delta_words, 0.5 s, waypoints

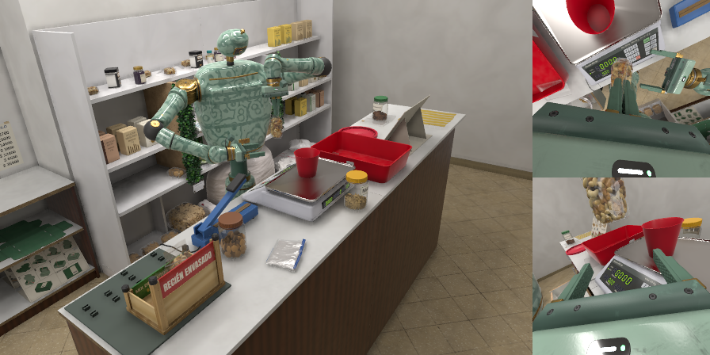R -73 736 1787, 96 4 28, 28 -1 -96, 100. L 15 571 1819, 3 99 -14, -97 0 -24, 2. Base. Camera 942, -2 44 90, 100 5 0

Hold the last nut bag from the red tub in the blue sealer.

R right 0 L right 0 close 2 B507486500
